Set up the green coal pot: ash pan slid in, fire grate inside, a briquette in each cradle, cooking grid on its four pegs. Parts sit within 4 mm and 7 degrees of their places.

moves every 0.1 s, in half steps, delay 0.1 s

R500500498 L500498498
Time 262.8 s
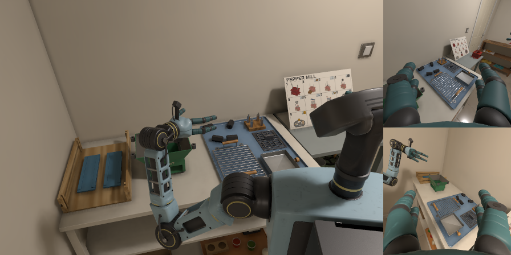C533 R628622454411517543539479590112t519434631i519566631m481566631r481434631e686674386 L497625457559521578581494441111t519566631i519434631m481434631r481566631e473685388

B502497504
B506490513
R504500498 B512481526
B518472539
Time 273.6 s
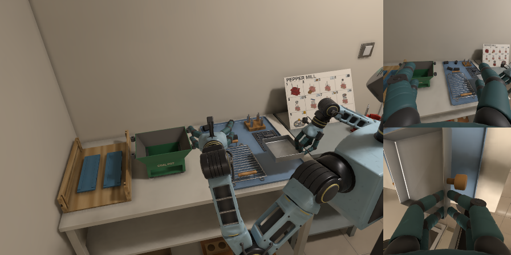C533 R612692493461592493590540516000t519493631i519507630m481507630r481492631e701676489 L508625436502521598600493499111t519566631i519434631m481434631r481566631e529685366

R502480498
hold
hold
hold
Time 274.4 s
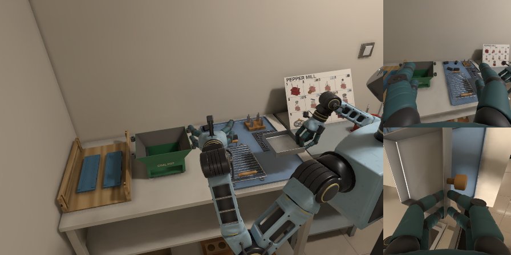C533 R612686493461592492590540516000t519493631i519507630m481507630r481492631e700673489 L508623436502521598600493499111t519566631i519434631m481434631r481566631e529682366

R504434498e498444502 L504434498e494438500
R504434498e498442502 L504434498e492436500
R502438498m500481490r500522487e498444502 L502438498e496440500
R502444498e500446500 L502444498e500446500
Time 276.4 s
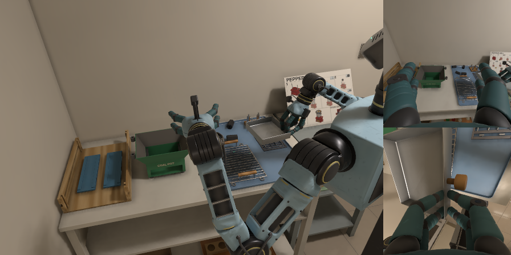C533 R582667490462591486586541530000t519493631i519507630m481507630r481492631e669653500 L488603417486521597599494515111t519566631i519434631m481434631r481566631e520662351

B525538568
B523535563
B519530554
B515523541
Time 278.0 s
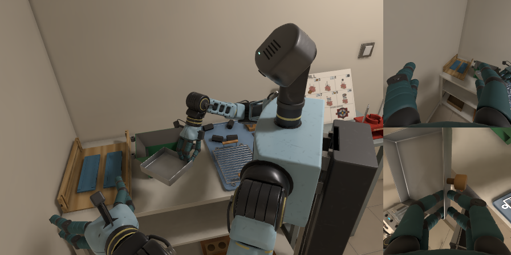C533 R479666450476592467554540574000t519493631i519507630m481507630r481493631e547653508 L442603337435521573573493568111t519566631i519434631m481434631r481566631e506662301

B514509526
hold
hold
hold
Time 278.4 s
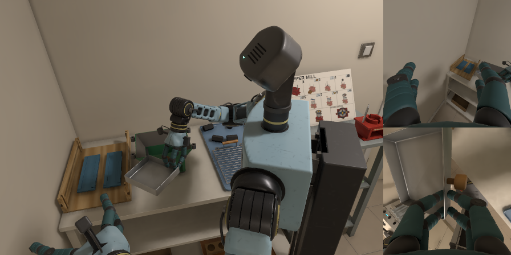C533 R473666446478592466551540576000t519493631i519507630m481507630r481493631e538653506 L441603331432521570570493571111t519566631i519434631m481434631r481566631e506662297

hold
hold
hold
hold
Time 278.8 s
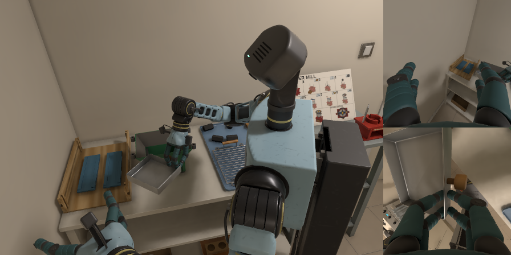C533 R473667446478591466551540576000t519493631i519507630m481507630r481493631e538653506 L441603331432521570570493571111t519566631i519434631m481434631r481566631e506662297

hold
hold
hold
hold
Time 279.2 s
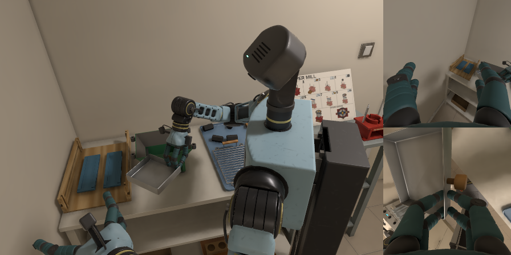C533 R473666446477591466551541576000t519493631i519507630m481507630r481493631e538653506 L441603331432521570570494571111t519566631i519434631m481434631r481566631e506662298

hold
R502498500500504500500
R502496500500512498500
R498496500502524492500
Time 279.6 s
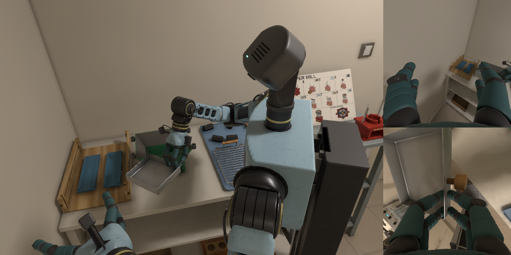C533 R473666446477592467553540575000t519493631i519507630m481507630r481493631e537653506 L441603331432521570570493571111t519566631i519434631m481434631r481566631e506662297

R494496500505534488500e476480501
R492496498505546484500e468470502
R490496497505554484500e466460506
R490496497507560484500e462454506
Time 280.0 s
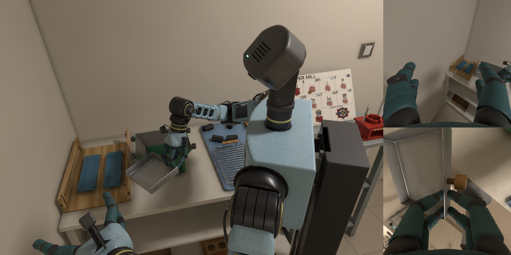C533 R471666446479594475572533561000t519493631i519507630m481507630r481493631e533650506 L441603331432521570570493571111t519566631i519434631m481434631r481566631e506662298

R490494497507562486500e462456502
R490494499507564486500e460454498
R490494499507564488500e462452498
R490494499509564490500e462448498
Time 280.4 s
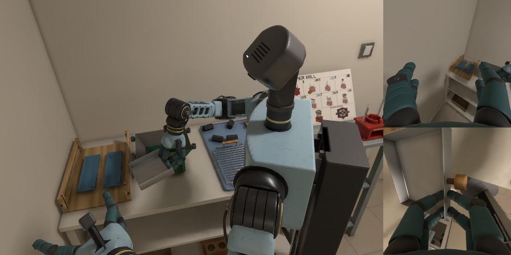C533 R469666445480597486592523532000t519493631i519507630m481507630r481493631e526642506 L441603331432521570570493571111t519566631i519434631m481434631r481566631e506662297

R490496497508564492500e462444496
R488496497508564494500e462444492
R488496497508564496500e465450488
R490498499508564498500e467452486
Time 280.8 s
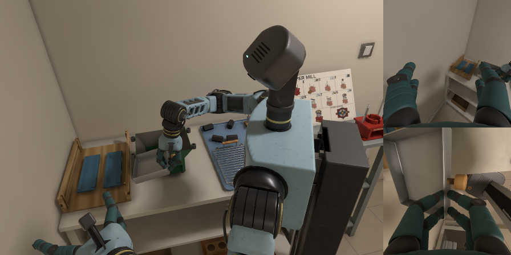C533 R467666445482598498598518498000t519493631i519507630m481507630r481493631e520633505 L441603331432521570570493571111t519566631i519434631m481434631r481566631e506662298

R490500497510564501500e465450482
R490504499510566503500e467454480
R490506497510566505500e467458476
R490510499510564507500e469464474
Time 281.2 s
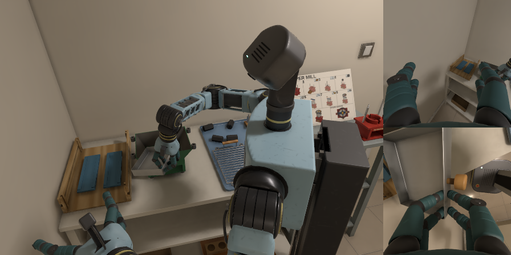C533 R464667445483598510591519463000t519493631i519507630m481507630r481493631e515626503 L441603331432521570570493571111t519566631i519434631m481434631r481566631e506662298

R490512497512564509500e467462470
R490512499511564511500e469462470
R490512497511564511500e470462468
R490512497511562513500e470466464
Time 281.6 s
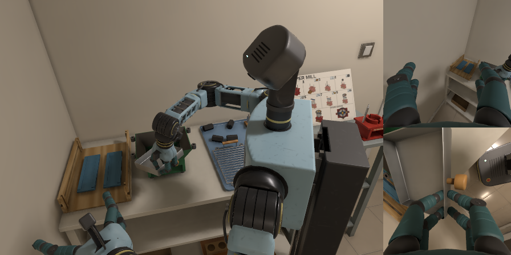C533 R462669445485596522571526434000t519493631i519507630m481507630r481493631e510620498 L441603331432521570570493571111t519566631i519434631m481434631r481566631e506662298

R488514497511562515500e472466464
R490518499511558517500e474472465
R490524499511554517500e476488463
R494536500509544514500e480508467
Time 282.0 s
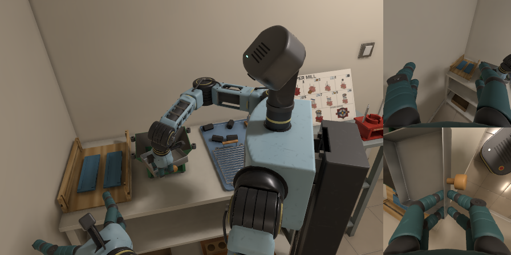C533 R460672445486593533543536417000t519493631i519507630m481507630r481493631e506616493 L441603331432521570570493571111t519566631i519434631m481434631r481566631e506662297

R496550500507532510500e483522471
R500568500e491534482
R502580500502508504500e495540486
R504588502i500481490m500482491r500523485e497538488
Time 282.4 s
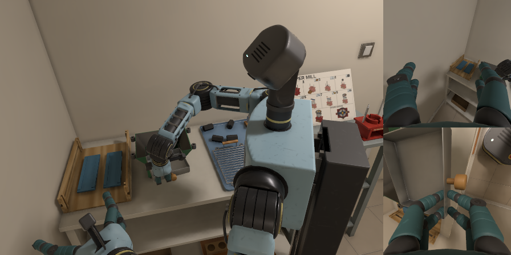C533 R459683444487592538529540413000t519493631i519507630m481507630r481493631e504620489 L441603331432521570570493571111t519566631i519434631m481434631r481566631e506662298

R504590500e497538486
R504590500e497544482
R504590500e497544480
R504590502e503550484
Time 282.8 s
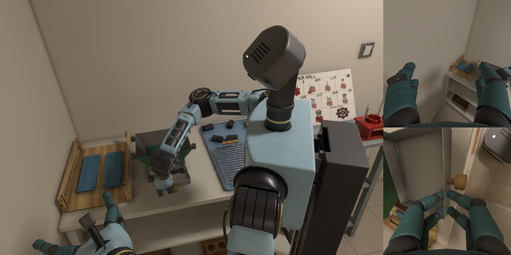C533 R459698444487592538528540413000t519493631i519507630m481507630r481493630e504627487 L441603331432521570570493571111t519566631i519434631m481434631r481566631e506662297

R504586506e505552484
R501572514
R499558522
R498536532
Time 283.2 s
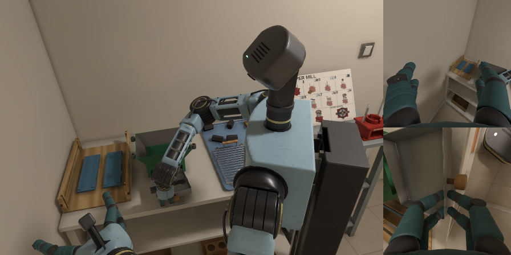C533 R459711446487592538528540413000t519493631i519507630m481507630r481493630e505634486 L441603331432521570570493571111t519566631i519434631m481434631r481566631e506662297

R498520534
R498508532
R499502524
hold
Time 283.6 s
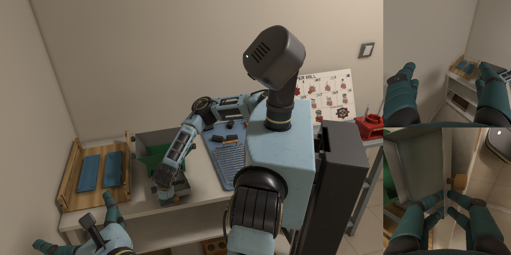C533 R458714451487592537528540413000t519493631i519507630m481507630r481493630e507635488 L441603331432521570570493571111t519566631i519434631m481434631r481566631e506662298

R502498506502500500500
hold
R502498502502500498500
hold
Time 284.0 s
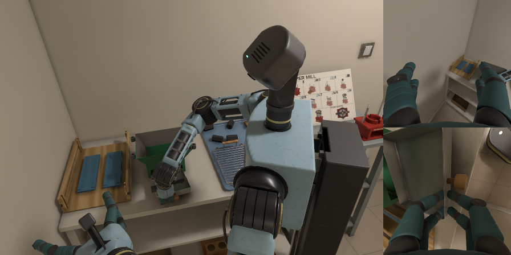C533 R458714452487592538528540413000t519493631i519507630m481507630r481493630e507635489 L441603331432521570570493571111t519566631i519434631m481434631r481566631e506662298

hold
hold
R502498502502500500500
R502498504502500498500
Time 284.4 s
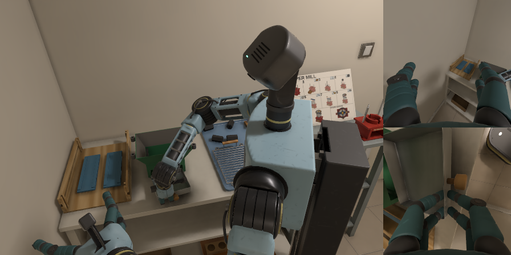C533 R458714452488592538529540413000t519493631i519507630m481507630r481493630e507635488 L441603331432521570570493571111t519566631i519434631m481434631r481566631e506662298

R502500508
R499502512502500496500
R499502516
R499500522
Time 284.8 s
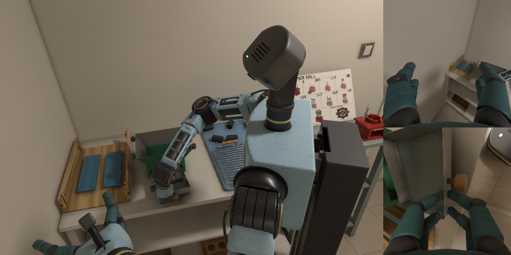C533 R457715454489592539529540413000t519493631i519507630m481507630r481493630e507635488 L441603331432521570570493571111t519566631i519434631m481434631r481566631e506662298

R499498524
R501498524
R503498520502502500500
R505498518
